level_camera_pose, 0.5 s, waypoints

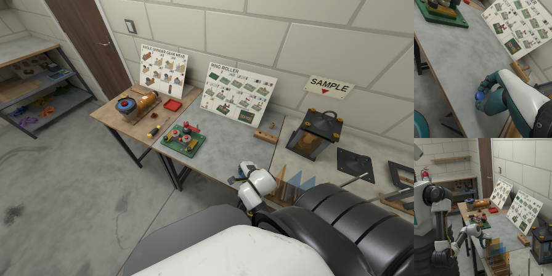R 172 683 294, 0 100 0, -2 0 100, 23, tips 15 28 125, 23 65 126, 6 66 125, -10 40 66, -21 39 59. Base. Head -22 52. Camera 701, 0 79 62, 100 0 0
R543671324500600500498500600023t500500500i500500500m500500500r500500500l500500500 B500500500 E500500

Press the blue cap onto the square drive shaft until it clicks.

R543672324500600500497500600002t502516495i499490497m500491497r500500498l500501498
